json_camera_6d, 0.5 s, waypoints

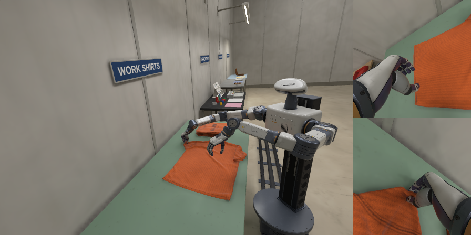R 93 250 1608, 17 94 29, -84 -2 55, 5, tips 15 34 125, 22 53 126, 4 55 126, -12 55 122, -28 59 109. L 250 216 1005, 11 94 33, 98 -5 -18, 40, tips 15 -19 124, 21 -74 125, 4 -74 125, -13 -75 122, -27 -77 109. Base. Camera 795, -11 -94 -33
{"right": {"position": [0.093, 0.250, 1.608], "rotation": [-0.523, 0.337, -0.783, -0.836, -0.020, 0.549], "gripper": 0.005, "thumb": [0.015, 0.034, 0.125], "index": [0.022, 0.053, 0.126], "middle": [0.004, 0.055, 0.126], "ring": [-0.012, 0.055, 0.122], "little": [-0.028, 0.059, 0.109]}, "left": {"position": [0.250, 0.216, 1.005], "rotation": [0.149, -0.349, 0.925, 0.982, -0.055, -0.179], "gripper": 0.040, "thumb": [0.015, -0.019, 0.124], "index": [0.021, -0.074, 0.125], "middle": [0.004, -0.074, 0.125], "ring": [-0.013, -0.075, 0.122], "little": [-0.027, -0.077, 0.109]}, "base": [0.000, 0.000, 0.000]}

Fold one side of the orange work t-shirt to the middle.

{"right": {"position": [0.095, 0.251, 1.607], "rotation": [-0.522, 0.337, -0.784, -0.836, -0.020, 0.548], "gripper": 0.000, "thumb": [0.017, 0.059, 0.116], "index": [0.020, 0.040, 0.121], "middle": [0.004, 0.046, 0.122], "ring": [-0.013, 0.047, 0.122], "little": [-0.027, 0.048, 0.109]}, "left": {"position": [0.250, 0.216, 1.005], "rotation": [0.149, -0.349, 0.925, 0.982, -0.055, -0.179], "gripper": 0.040, "thumb": [0.015, -0.019, 0.124], "index": [0.020, -0.075, 0.125], "middle": [0.004, -0.074, 0.125], "ring": [-0.013, -0.075, 0.122], "little": [-0.027, -0.077, 0.109]}, "base": [0.000, 0.000, 0.000]}
